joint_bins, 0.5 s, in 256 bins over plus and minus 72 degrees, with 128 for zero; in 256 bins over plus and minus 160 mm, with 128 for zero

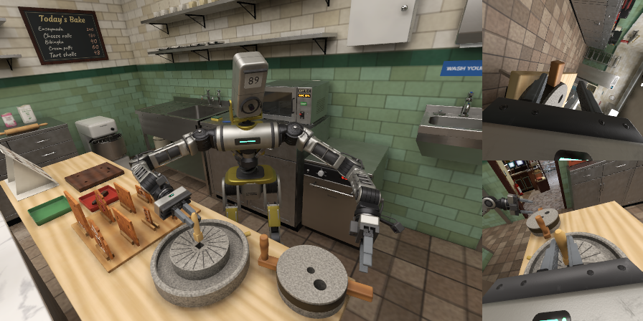R joints 68 62 -63 100 -67 34 -33, 560 -172 1024, 56 75 -34, 80 -60 -1, 18. L joints 52 49 -41 79 71 -40 -99, 668 304 936, 82 -34 -47, 43 -18 88, 58. Torso joints 349. Base. Camera 1125 18 1482, -90 -5 -43, -2 100 -8

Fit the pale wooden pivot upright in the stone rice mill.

125 128 128 128 128 126 125 0 128 128 128 128 128 128 128 134 128 128 128 128
